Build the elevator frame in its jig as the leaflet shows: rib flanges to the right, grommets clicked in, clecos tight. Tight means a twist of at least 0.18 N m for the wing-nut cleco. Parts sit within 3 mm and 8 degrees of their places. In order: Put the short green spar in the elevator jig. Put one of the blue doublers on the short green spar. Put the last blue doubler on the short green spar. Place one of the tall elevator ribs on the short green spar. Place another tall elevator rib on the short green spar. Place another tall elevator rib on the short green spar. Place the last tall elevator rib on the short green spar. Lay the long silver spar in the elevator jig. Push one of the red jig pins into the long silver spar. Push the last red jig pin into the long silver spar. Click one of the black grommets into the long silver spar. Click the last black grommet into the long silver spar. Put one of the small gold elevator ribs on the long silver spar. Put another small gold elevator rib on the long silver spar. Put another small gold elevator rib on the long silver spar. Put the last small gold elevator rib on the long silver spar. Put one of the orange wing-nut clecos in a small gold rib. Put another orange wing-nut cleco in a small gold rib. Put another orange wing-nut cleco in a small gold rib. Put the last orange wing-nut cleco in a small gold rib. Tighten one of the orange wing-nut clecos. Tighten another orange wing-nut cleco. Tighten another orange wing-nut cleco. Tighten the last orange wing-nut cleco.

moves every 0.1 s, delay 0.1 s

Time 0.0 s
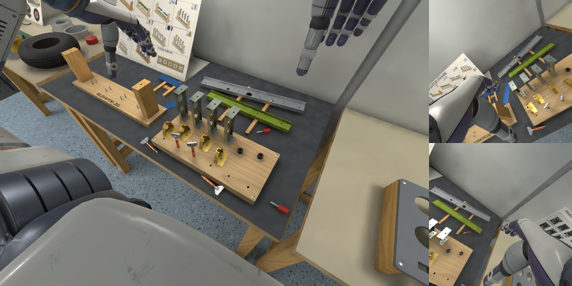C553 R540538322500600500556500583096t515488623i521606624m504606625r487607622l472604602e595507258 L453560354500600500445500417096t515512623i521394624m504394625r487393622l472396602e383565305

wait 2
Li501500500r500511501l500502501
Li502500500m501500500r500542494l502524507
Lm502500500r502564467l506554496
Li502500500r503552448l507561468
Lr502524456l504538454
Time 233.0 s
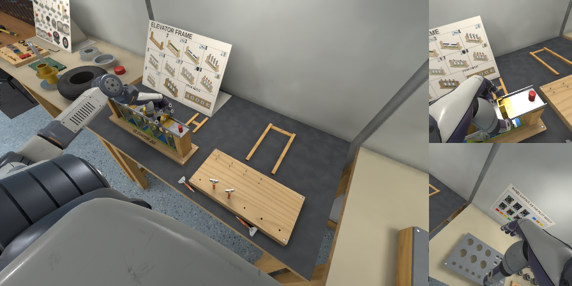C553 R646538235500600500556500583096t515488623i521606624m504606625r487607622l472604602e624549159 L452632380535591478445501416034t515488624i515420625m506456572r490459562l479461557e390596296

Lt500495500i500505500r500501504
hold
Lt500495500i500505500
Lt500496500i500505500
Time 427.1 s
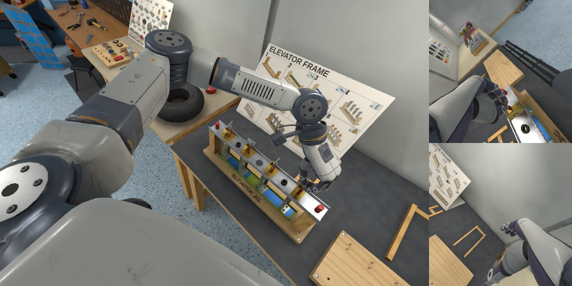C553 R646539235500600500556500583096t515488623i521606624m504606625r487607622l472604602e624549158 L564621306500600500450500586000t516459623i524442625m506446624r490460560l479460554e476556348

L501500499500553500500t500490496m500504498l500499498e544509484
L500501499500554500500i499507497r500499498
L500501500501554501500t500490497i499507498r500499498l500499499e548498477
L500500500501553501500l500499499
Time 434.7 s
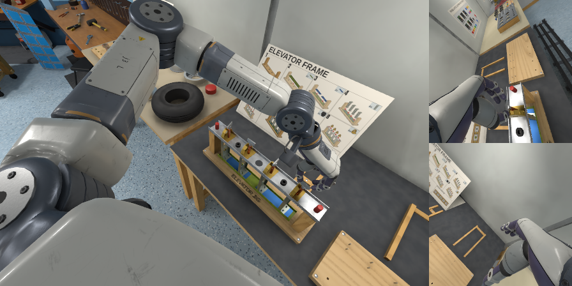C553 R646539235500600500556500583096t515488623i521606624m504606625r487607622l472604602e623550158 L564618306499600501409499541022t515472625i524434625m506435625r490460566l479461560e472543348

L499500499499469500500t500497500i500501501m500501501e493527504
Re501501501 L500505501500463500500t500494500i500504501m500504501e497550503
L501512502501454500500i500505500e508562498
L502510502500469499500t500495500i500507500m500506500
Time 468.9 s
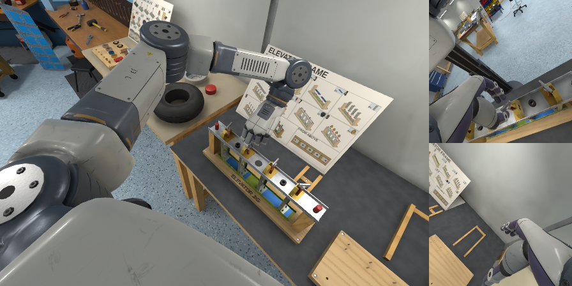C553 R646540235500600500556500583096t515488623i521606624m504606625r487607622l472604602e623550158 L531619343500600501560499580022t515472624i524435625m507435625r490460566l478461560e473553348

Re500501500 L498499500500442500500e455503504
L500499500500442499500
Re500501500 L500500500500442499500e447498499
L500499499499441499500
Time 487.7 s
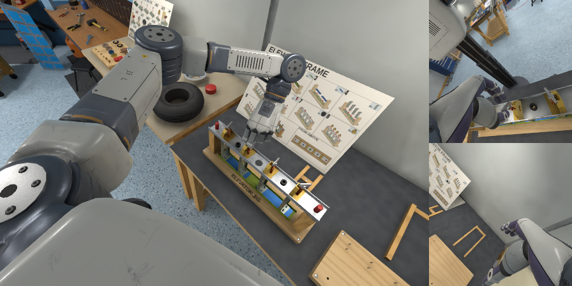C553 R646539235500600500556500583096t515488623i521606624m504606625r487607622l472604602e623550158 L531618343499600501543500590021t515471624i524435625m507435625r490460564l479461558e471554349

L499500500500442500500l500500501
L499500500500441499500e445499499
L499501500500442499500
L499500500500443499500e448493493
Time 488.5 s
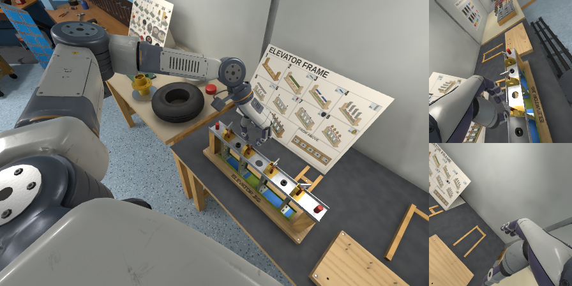C553 R646540235500600500556500583096t515488623i521606624m504606625r487607622l472604602e623550158 L531618343499600499408499540021t515471624i524435625m507435625r490460566l479461560e433551346

L500500499500468499500e491482495
L500501499500469500500e494492497
L500499499500470500500e493508498
L500501500500469500500e496520500
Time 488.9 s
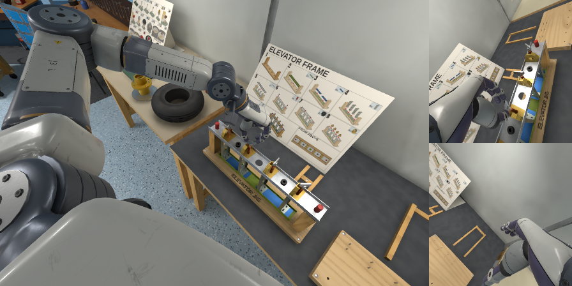C553 R646539235500600500556500583096t515488623i521606624m504606625r487607622l472604602e623550159 L531618343499600499400499494021t515471624i524435625m507435625r490460566l479461560e428544345

Re499499498 L500502501501467500500t500495500i500504500m500504500e499529501
L501506501501461500500e506539502
L500512500500455500500t500495500i500504500m500504500e518539504
L501510501t500495500i500499500m500504500e513522503
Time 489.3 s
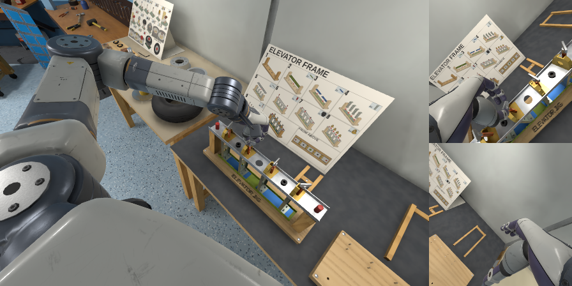C553 R646539235500600500556500583096t515488623i521606624m504606625r487607622l472604602e624549158 L531620343500600499417500445014t515467625i524437625m507438625r490460566l479461560e428556345

L501505500500503500500t500496500m500504501
L499502500500527501500m500504500
L498501499500539501500t500493498i499504499m499502499e486480497
Re499500499 L499501500500542500500i499506499r500500499l500500499e495467500
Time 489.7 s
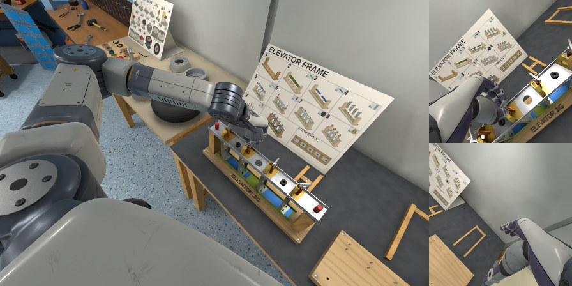C553 R646539235500600500556500583096t515488623i521606624m504606625r487607622l472604602e623550158 L531622343499600499412499453009t516464625i524436625m507443625r490460566l479461560e428561345

Re500500501 L500500502500538499500t500492497i499509498m499502498r500500498l500500498e501470501
L501500502500534499500i499509498r500500497
L501500502499533499500t499492497i499509498m500502499l500499498
L500500502499534500500t499491497m500502500r500499498l500499498e510504503
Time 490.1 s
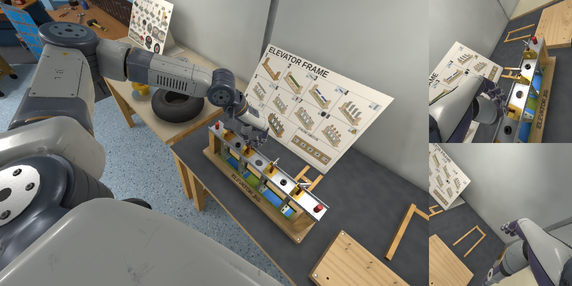C553 R646540235500600500556500583096t515488623i521606624m504606625r487607622l472604602e623550159 L531622343499600500400499506006t516462624i524437626m506445623r490460563l478461558e428551345

L500500502500536500500t499490496i498509497
L501500501500538499500
L501500502499544500500t499489496i498511496m500503498r499500499l501500499e526510507
L501501502499550500500i498512497m500504498r499500498
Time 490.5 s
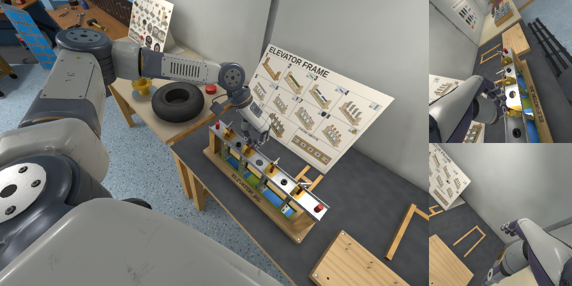C553 R646539235500600500556500583096t515488623i521606624m504606625r487607622l472604602e624549159 L531622343499600500417499556002t517459623i524438626m506446624r490459562l478460556e433554347

L502500501499553500500t499489496i498512496l500500498
L502500501499555500500i498512496m500505498e551503506
L502501501500555500500t499486495i498512496r500499499
L502501500500555500500t499485494i498512495m500506497r500499499
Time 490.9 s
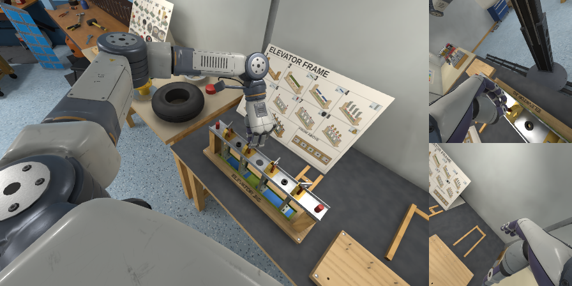C553 R646539235500600500556500583096t515488623i521606624m504606625r487607622l472604602e624549158 L531621343500600500480500598001t517459623i524439625m506446623r490459560l478460554e451557350

L502501500500555501500t498484494i497513496l501499499e547498497
L503501499500555501500t499483493i498506498r500499499
L502501499500555501500t498489495i499501500m500503498r500500501l501500500e537493494
Re501502501 L502500498500554501500t496503499i501495501m500496500r500502503l501502503e532489494
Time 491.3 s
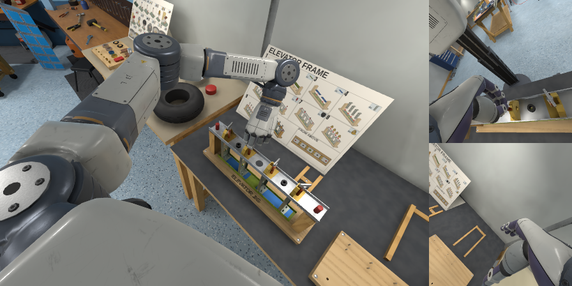C553 R646540235500600500556500583096t515488623i521606624m504606625r487607622l472604602e623550158 L530623344500600501556499583000t520457623i522446624m506445624r490458559l479459553e469558349

L502500498500535501500t495513501i501490501m500491501r500500504l500501503
L502500498500514501500t495516502i501490501m500490502r500499504
Lt493518503m500490502r500499503l500500502
Lt493514502m500495501r500500502
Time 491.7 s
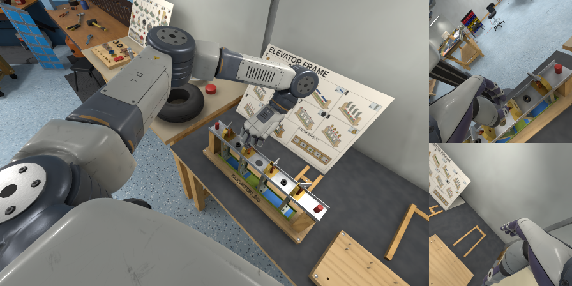C553 R646539235500600500556500583096t515488623i521606624m504606625r487607622l472604602e623550158 L531622344500600501585500553015t519467623i523436625m506436625r490458563l478460557e477554347

Li500498501m500499500l500500502
Lt497503500r500501501l500500502
L500499499500498500500t501496500m500502500
L500494499499478500500t502495500m500501500r500501501e491497503
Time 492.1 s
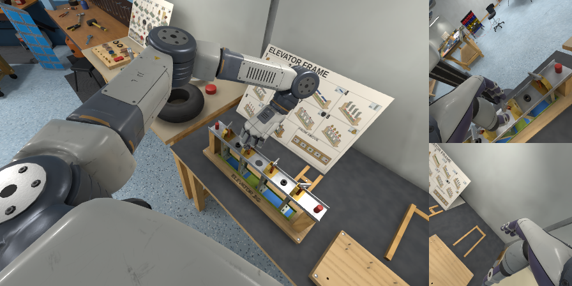C553 R646539235500600500556500583096t515488623i521606624m504606625r487607622l472604602e623550158 L531622343500600501585500553028t512477625i524434626m506434625r490459565l478461559e477554348

L500488498499455499500t502495500i500501500e477497506
L499489499499443499500e466501507
L499495499499441500500t501497499i500503499e458502506
L499499500499440500500e452502504
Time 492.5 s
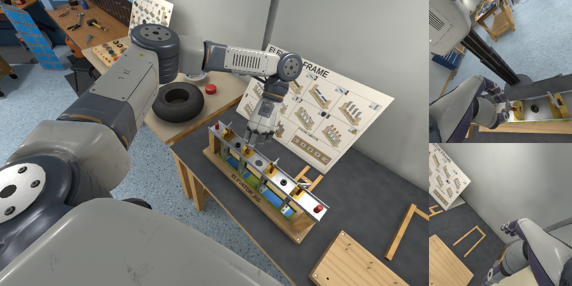C553 R646539235500600500556500583096t515488623i521606624m504606625r487607622l472604602e623549158 L531618343500600500535500594023t514472625i524434626m506434625r490460566l478461559e469553349

L500499501500441499500t501500500
L499499500500441499500
L499500500500440499500e445495494
L499500499500443499500
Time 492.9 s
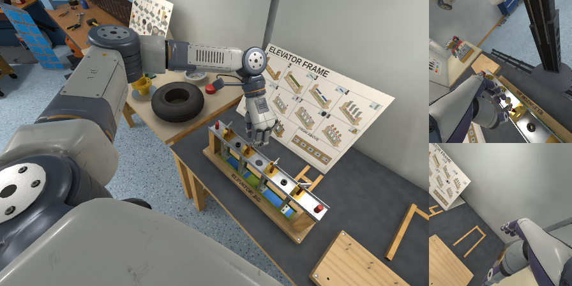C553 R646539235500600500556500583096t515488623i521606624m504606625r487607622l472604602e623549158 L531618343499600500451500587022t515472625i524435625m506434625r490460566l478461559e448554349

L500499499500447499500e460483490
Re501502501 L500500499500454499500e474478492
L501499500500462499500
L501499500500467500500
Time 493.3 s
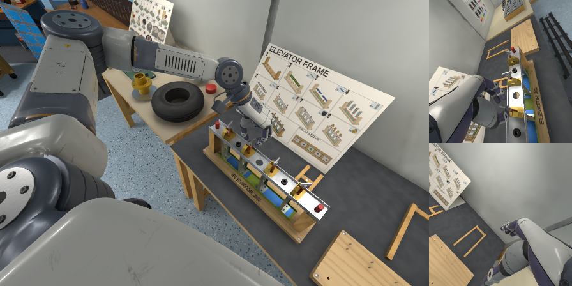C553 R646539235500600500556500583096t515488623i521606624m504606625r487607622l472604602e624550159 L531618343500600500405500531022t515472625i524435625m506434625r490460566l478461559e432548346

L500501499499469500500e494492497
L500500499500469500500e491507498
L499501499500467500500e493522499
L500500500500466500500e496528501
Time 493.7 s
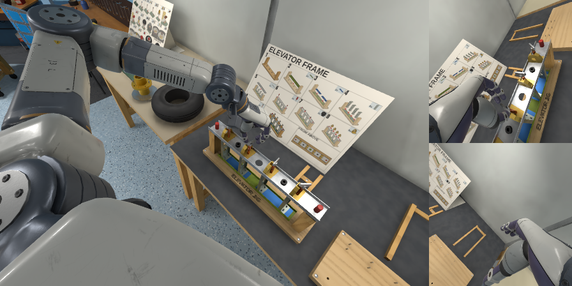C553 R646539235500600500556500583096t515488623i521606624m504606625r487607622l472604602e623549159 L531618343499600499401499486022t515472625i524435625m506434625r490460566l478461559e428544345

Re499498498 L501499501500464500500e503530502
L501500501500458500500
L501501500500451500500
L501500500501445500500
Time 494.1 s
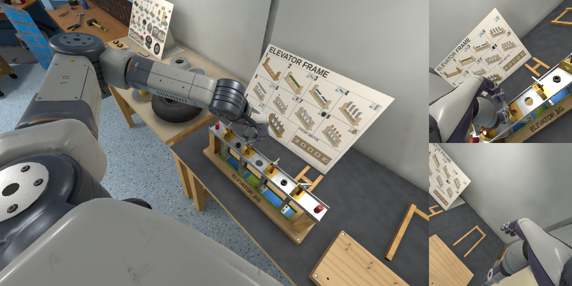C553 R646539235500600500556500583096t515488623i521606624m504606625r487607622l472604602e624550158 L531618343500600499425499434022t515472625i524435625m506434625r490460566l478461559e430556345

L501501500501442501500t500495500i500504500m500505500
L501507500500441501500e560514507
L501513500500444501500t500494500i500504500m500505500e559508503
L500511499501472502500t500495500i500504500m500505500e534499501
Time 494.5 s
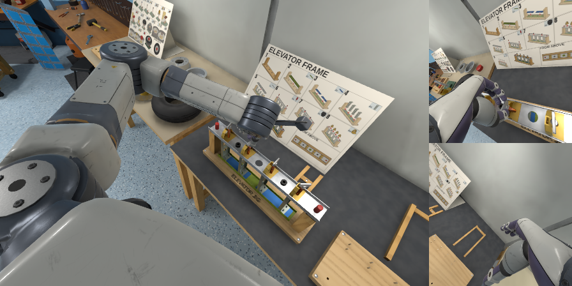C553 R646539235500600500556500583096t515488623i521606624m504606625r487607622l472604602e623550158 L531620343502600499499499400014t515468625i524439625m506439625r490460566l478461559e450562349

L500506499501508502500i499500500m500503500e499492501
L499502499499535501500t500491497i499504499m500504498r500500499l501500499e469492500
L498500500499549500500t502480491i498510496m499508495r500500497l501500497
L498500500500556500500t503475488i498514495m499510494
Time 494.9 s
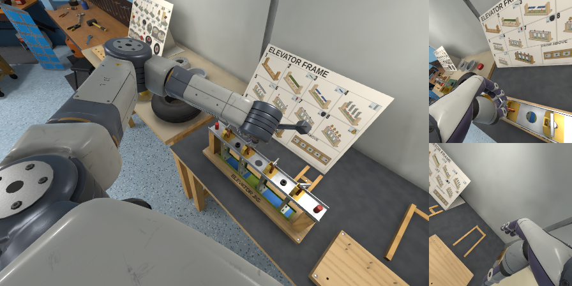C553 R646540235500600500556500583096t515488623i521606624m504606625r487607622l472604602e623550158 L531622343501600499482499402005t516461624i524439625m506443624r490460565l479461559e452560350

L499500499500557500500t503476488i497516494m499511494r500500497
L500499500500553500500t503474486i497517493m500513493r500500497l501500498e457487490
L500500500500547500500l501499498
L500500500500543499500t503473486i498517493m499515492r500500497l500499498
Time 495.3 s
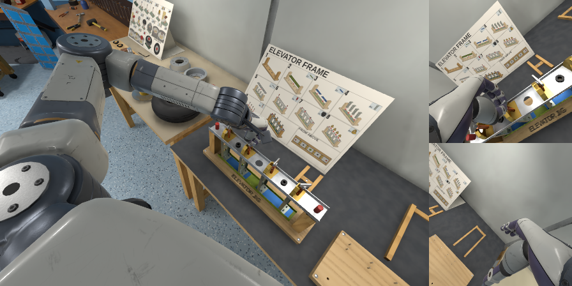C553 R646539235500600500556500583096t515488623i521606624m504606625r487607622l472604602e623550158 L531622343499600500418499443000t517458622i522442624m507444624r490460561l479461556e432556346

L500499500499539499500t501474487i498514494r500500497l500500498
L500499500499535499500t501477489i498513495m499513494l500500498
L501499501500533499500t500480491i498512496m504507497r500499497l500499498
L501500501501533499500t499484493i499510496m504504498l500499498
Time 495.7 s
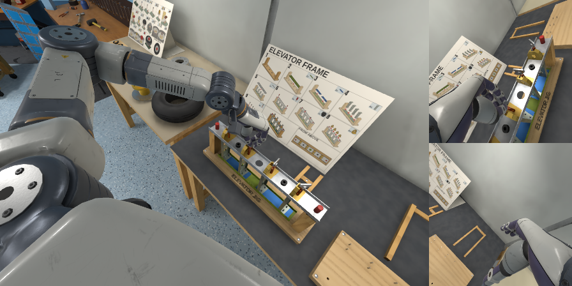C553 R646539235500600500556500583096t515488623i521606624m504606625r487607622l472604602e623550158 L531622343500600500400500495000t517458622i522442625m503448622r490460559l479460553e427552344

Re500500500 L501500500500534500500t498489496i500508497m502502499e511500504
L501500499500535500500t496490496i500507497m500501499r499499499l500499499
L501500499500540500500t495489496m500502499
L501500499499546500500t495491496i499505498m500501499r500499499e530511508
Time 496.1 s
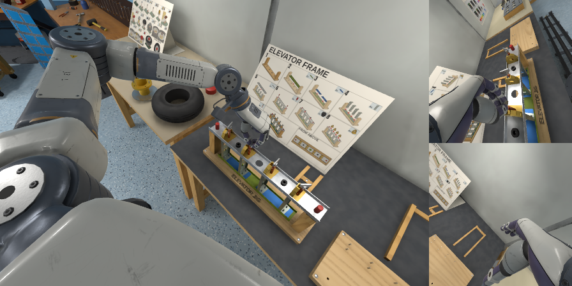C553 R646539235500600500556500583096t515488623i521606624m504606625r487607622l472604602e623550158 L531622343500600501410500544000t518459623i524443625m506447623r490458556l478458551e431553346

L501500499499551500500t496488495i498507498m500503499r500498499
L501500499500555500500t496486494i498508497m500504498
L501500498500557501500t496484493i499509497m500505498e551506505
L501500498500557501500
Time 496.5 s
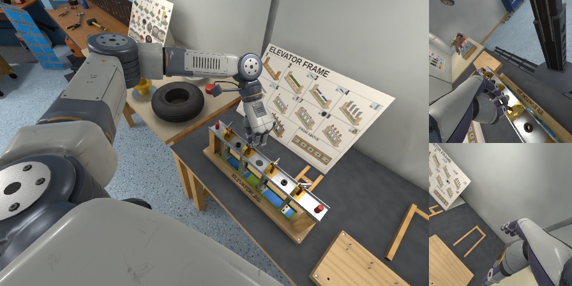C553 R646539235500600500556500583096t515488623i521606624m504606625r487607622l472604602e624549158 L531622343501600500465500594000t517459623i523443625m506447623r490457556l478458551e446558349

L501500498500558501500e552497499
Re501502501 L501500498501558501500t495485494i498508497m500504498
L501500499501557501500t497492497i499504499m500502499e543494495
L501500499501558501500t500499500i500501500m500501500e537488494
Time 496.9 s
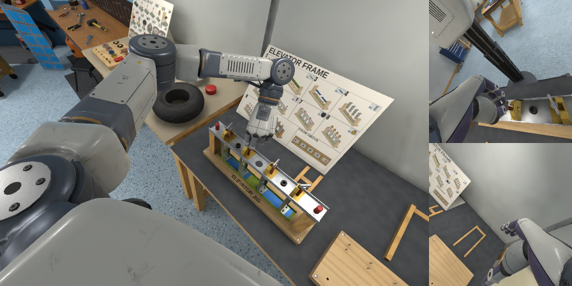C553 R646540235500600500556500583096t515488623i521606624m504606625r487607622l472604602e623549158 L531622343501600499546500589000t517459623i524443625m506447623r490457556l478458551e467558349

L501500499501548501500t500502500i500498500m500498500e529483495
L500500498501525502500t499504500i500497500m500496500
L500500499t498508500i500494499m500491500r500501502l500501501
L499500501501501501500t496510500i500493499m500491501r500502504l501502503
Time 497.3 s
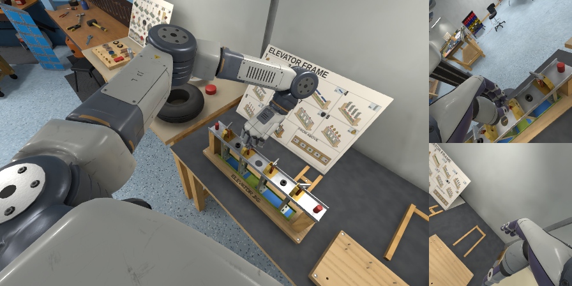C553 R646540235500600500556500583096t515488623i521606624m504606625r487607622l472604602e623550158 L531622343500600499585501553006t519463623i524440625m506444623r490457556l478458551e477553348

Lt497509501i500496500m500493502r500504505l501502506
Lt498505501m500496502r500502506l500500504
L500500500r500500504l500501502
L500497501500489500500m500499500r500499503l500500502
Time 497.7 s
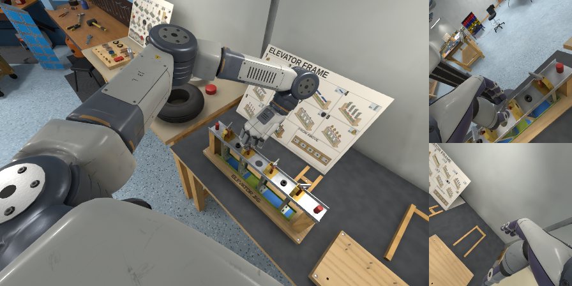C553 R646540235500600500556500583096t515488623i521606624m504606625r487607622l472604602e623550158 L531622343499600499585501553022t515472624i524435625m506436625r490460562l478460556e478553347

Re500501500 L499491503501467499500m500499500r500500502e483497504
L498489504501450499500r500500502e472498506
L498493503501442500500r500500502l500500501e462501507
L498498501500442500500e457503505
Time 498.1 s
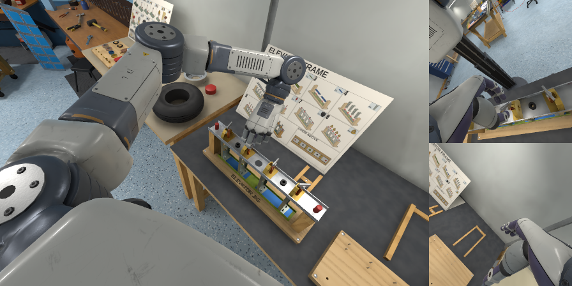C553 R646540235500600500556500583096t515488623i521606624m504606625r487607622l472604602e623550158 L530619344500600501547499588022t515472624i524435625m506435625r490460565l478460558e471553349

L500500500499441500500e451501503
L500500499499441499500l501500501
Re500501500 L500500499500441499500e446496496
L500500500500443499500
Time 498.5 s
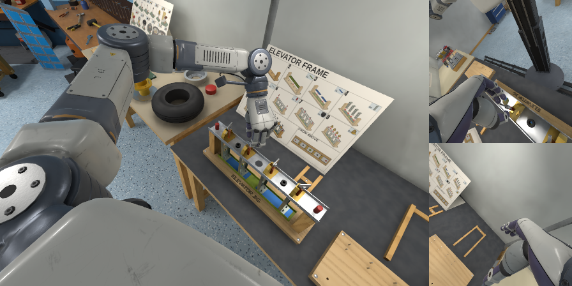C553 R646540235500600500556500583096t515488623i521606624m504606625r487607622l472604602e623550158 L530619344499600500464499593022t515472624i524435625m506435625r490459566l479460559e452554350

L500499500500445499500l500501501e455487491
L499500500500450499500
L500499499500458499500
L501499499500466499500e487478494
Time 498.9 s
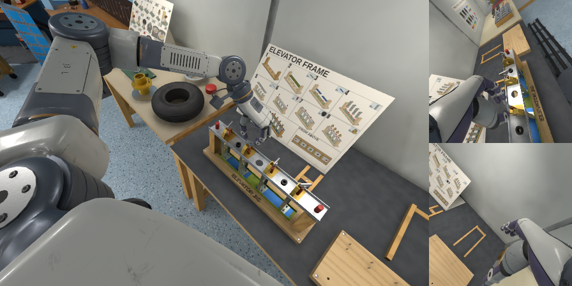C553 R646539235500600500556500583096t515488623i521606624m504606625r487607622l472604602e624549158 L530618344499600500409499542022t515472624i524435625m506434625r490460566l479461560e434548347

L501500499500470499500
L500500499500471500500
L500500499500471500500e496495498
L500500499501471500500e493514500
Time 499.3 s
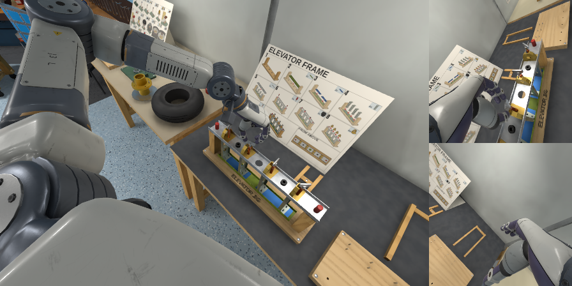C553 R646539235500600500556500583096t515488623i521606624m504606625r487607622l472604602e623550158 L530619344499600499400499499022t515472624i524435625m506434625r490460566l478461560e430540345

L500501500501472499500e492526501
L500502501501469499500t500495500i500504500m500505500e496529502
Re500501500 L500507501500460500500e507540504
L501512501500455500500t500495500i500504500m500505500e519539506
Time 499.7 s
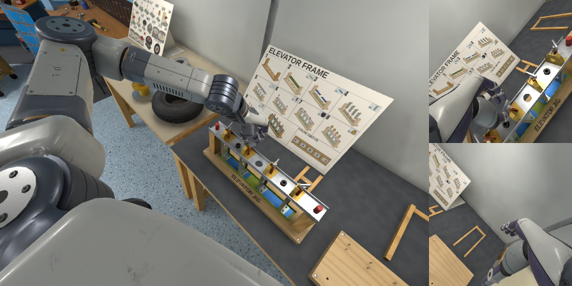C553 R646540235500600500556500583096t515488623i521606624m504606625r487607622l472604602e623550158 L530620344500600500411500455018t515470624i524437625m506437625r490460566l478461560e428549345

L501509501501477499500t500495500i500504500m500505500
L501503500501508500500t500496500i500504500m500505500
L499501500500528501500t500496500i500504500
L499500500500537500500t500497499i500501500m500501499l500500499
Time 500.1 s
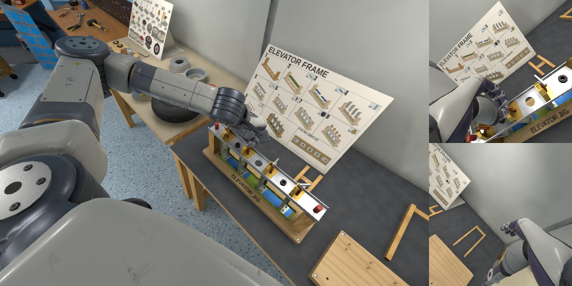C553 R646540235500600500556500583096t515488623i521606624m504606625r487607622l472604602e623550158 L530622344500600500420500440007t515465625i524441625m506443626r490460566l478461560e430558346

Re500501500 L499501500500539500500t500493497i499503499m500502498r500500498l500499498e490486497
Re500501500 L500501500499536500500t500490497i499506498m500504498r500500497l501500497e499478500
L501500501499533500500i499507498m500505499l501500497e504480501
L501499501499531500500t500491498i499508498m500504499r500500497l501500498
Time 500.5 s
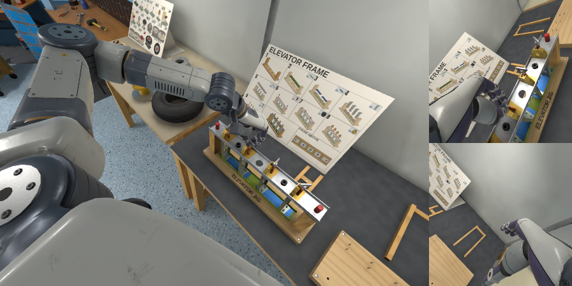C553 R646539235500600500556500583096t515488623i521606624m504606625r487607622l472604602e623550158 L530622344499600500400499490003t515461623i524441625m506446624r490460564l479461558e427552344

L500500501499532500500t501491497i498508497l500499498
L500500500500535500500t501489496i498509497m500504498r500499498
L500500500500537500500t501487496i498509497r500499498l500499498e516511505
L501500500500542500500t501491498i499507498m499503499r500500497l500499498
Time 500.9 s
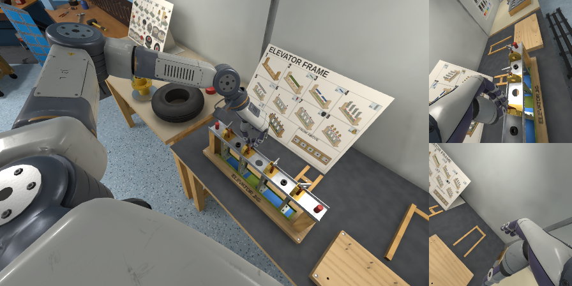C553 R646539235500600500556500583096t515488623i521606624m504606625r487607622l472604602e624549158 L530622344499600500407499538001t515461624i524442625m507448624r490459561l479460555e431552346

L501500500500548500500t501493498r500500497l500499498
L501500500500553500500t501495498i499505498m499502499l500499498e542510508
L500501500499555500500t501496498m500501499r500499498l500499498e550503507
L500500500500555500500t500497499i499504499l500500499
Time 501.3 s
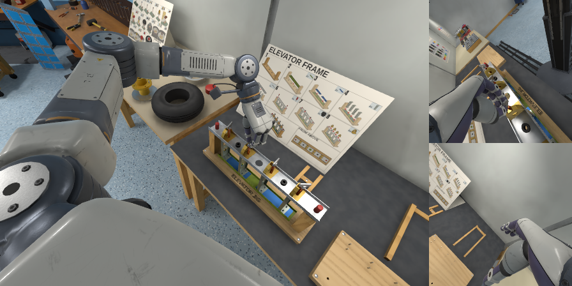C553 R646539235500600500556500583096t515488623i521606624m504606625r487607622l472604602e623549158 L530622344500600500455500589001t515461624i524442626m506448624r490459558l478459553e444556349

L500500500500556500500r499499500
L499500500501555501500t500494499i499507498e547499498
L499500500501555501500t500494498m500501500r500499500
L500501501501555501500t500497499i500503499r500500499e540493495
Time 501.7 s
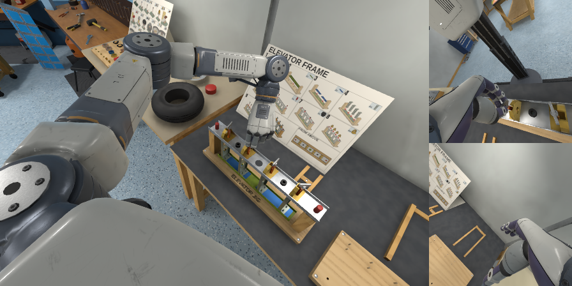C553 R646540235500600500556500583096t515488623i521606624m504606625r487607622l472604602e623550158 L530623344501600500543500590002t515462624i523442626m506448624r490458558l478459552e468558349

Re501503502 L500501501501554501500t500501500i500499500m500499500
L500500501501541501500t500503500i500497500m500497500r500501500
L500500501501519501500t500505500i500495500m500495500
Lt500509500i500493499m500490501r500500502l500500502
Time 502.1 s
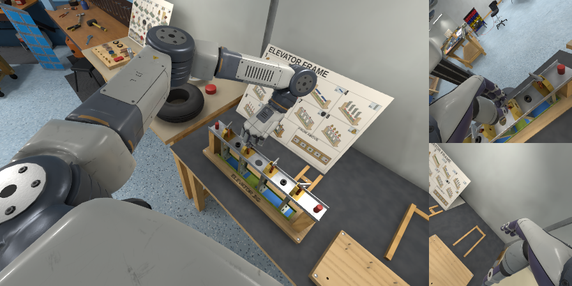C553 R646539235500600500556500583096t515488623i521606624m504606625r487607622l472604602e623549159 L530622344500600500584500554006t515464624i524439626m506446624r490458557l478459552e476554348

Lt500508500m500491501r500502503l501501504
L499500501500500500500t500505500i500497499m500493501r500501506l500501503
L500500500i500501500
L501496499500486499500r500500504l500500502
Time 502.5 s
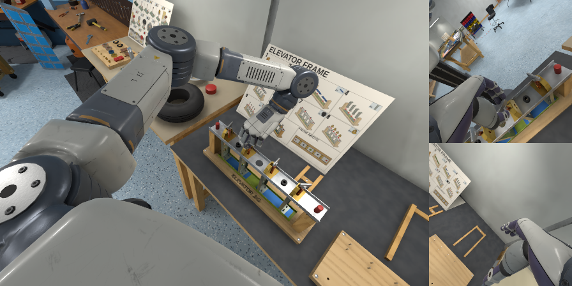C553 R646539235500600500556500583096t515488623i521606624m504606625r487607622l472604602e623549158 L530622344500600500585500552022t515472624i524433625m506436625r490460562l478460555e477554347

L501489499500464499500m500499500
L500488500500450500500r500500502e471501505
L499494500499446500500l500500502e465501505
L499499500499445499500e460502505
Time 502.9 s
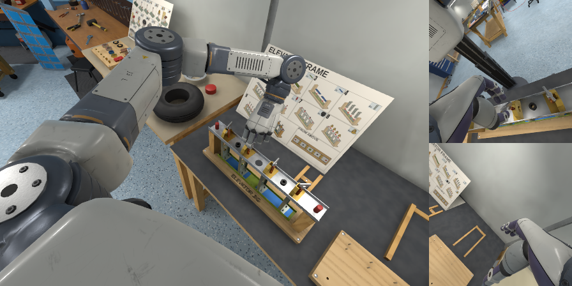C553 R646539235500600500556500583096t515488623i521606624m504606625r487607622l472604602e623550158 L531619344500600501547499588022t515472624i524435625m506435625r490460565l478460557e471555349

L499500500500445499500
L500499500500445500500
L500499500500445500500l501501501e451497497
L500500500500445499500
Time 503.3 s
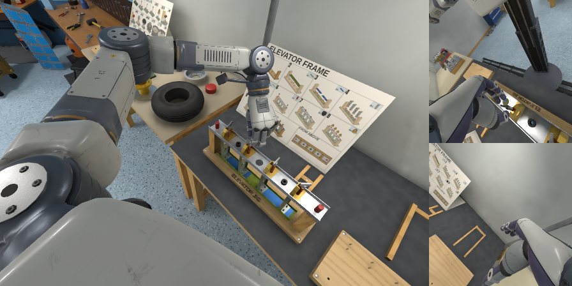C553 R646539235500600500556500583096t515488623i521606624m504606625r487607622l472604602e623549158 L531618343499600501459499591022t515472624i524435625m506435625r490460566l478460559e447555349

L499499500500445499500e452490492
L499500499500449499500
L500499499500456499500e473480492
L501500499501461499500
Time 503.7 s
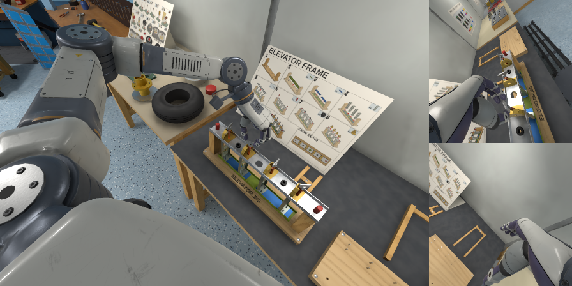C553 R646540235500600500556500583096t515488623i521606624m504606625r487607622l472604602e623550158 L531619344499600500412499547022t515472624i524435625m506435625r490460566l479461559e435553347

L501500500501464499500
L501500499500466499500
L500500499499468499500e493503498
L499500499499467500500e492522499
